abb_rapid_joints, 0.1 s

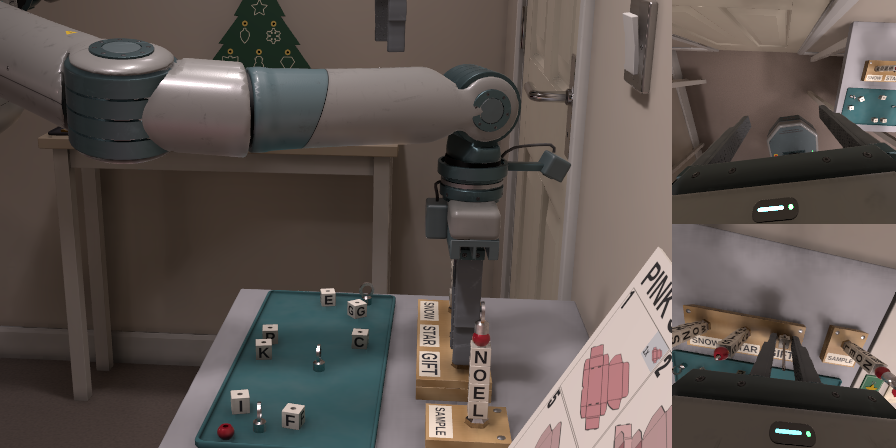R joints 75 50 -74 61 -100 89 -162, 702 -525 47, 0 0 -100, -14 -99 0, 28. L joints 109 7 -94 63 108 -97 57, 691 -3 314, 0 0 -100, 0 -100 0, 128. Torso joints 652. Camera 485 -1440 468, 8 95 -29, 100 -9 0
T_ROB_R: MoveAbsJ [75.3,50.1,-74.1,61.1,-100.4,89.4,-162.2], vmax, fine, tool0;
T_ROB_R: g_MoveTo 27.8;
T_ROB_L: MoveAbsJ [109.0,7.0,-94.0,63.3,107.5,-97.0,56.8], vmax, fine, tool0;
T_ROB_L: g_MoveTo 128.0;
Set_torso [651.6];

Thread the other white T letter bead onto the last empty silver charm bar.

T_ROB_R: MoveAbsJ [75.3,50.2,-74.1,61.2,-100.4,89.3,-162.1], vmax, fine, tool0;
T_ROB_R: g_MoveTo 29.3;
T_ROB_L: MoveAbsJ [109.1,7.1,-94.0,63.5,107.5,-97.0,56.9], vmax, fine, tool0;
